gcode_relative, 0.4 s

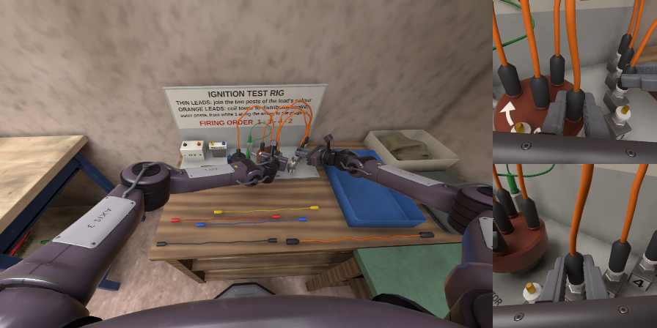R 683 -294 100, 71 56 -41, 63 -78 2, 19. L 651 -178 119, 82 -40 -41, -44 -90 0, 19. Base. Head -3 48. Camera 115 -2 648, 67 -4 -74, -6 -100 0

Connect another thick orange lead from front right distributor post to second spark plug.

T1 G91 G1 X0.5 Y-6.1 Z25.5 A1.6 B-1.2 C0.2 S0.0
T2 G91 G1 X-0.4 Y0.5 Z24.9 A-1.0 B-2.0 C-0.1 S0.0
M100 (base) 0.9 -0.1 0.1
